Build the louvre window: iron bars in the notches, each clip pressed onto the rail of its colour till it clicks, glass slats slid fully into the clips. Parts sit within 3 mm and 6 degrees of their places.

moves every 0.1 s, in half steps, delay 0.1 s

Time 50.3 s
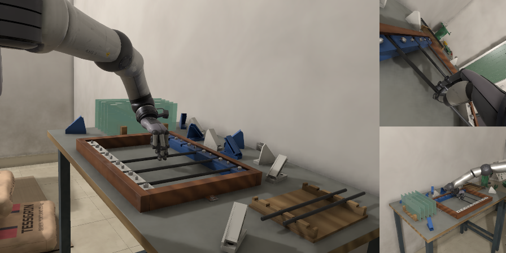C513 R481570468512597478550474417003t513530605i520545606m505547605r491536548e453500431

hold
R500498500t501505499i499497499m500498499
Rt500499500i500499500m500499500
Rt500498500i500502500m500502500
Rt500497500i500503500m500503500
Rt500497500i500504500m500504500
Rt500494500i500509500m500507500r500499502
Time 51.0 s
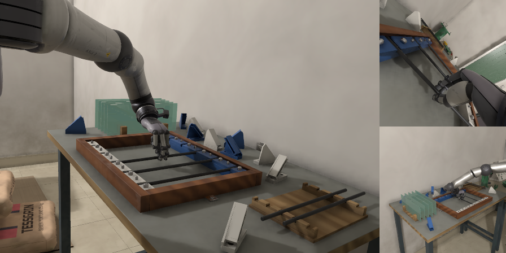C513 R481570468513597478550474417008t512528605i520548606m505549606r491536548e453500431

Rt500496500m500505500r500499504
Ri500505499r500498505
Rt501500499r500499505
Ri500500499
Rr500500503
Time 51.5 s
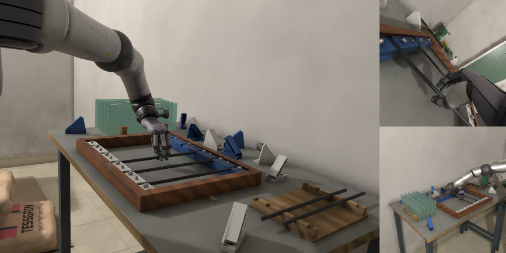C513 R481570468513597478550474417019t512524605i520555605m505555606r492534553e453500431

hold
R497490500
R495474503
R495454506
R495438506
R495434503
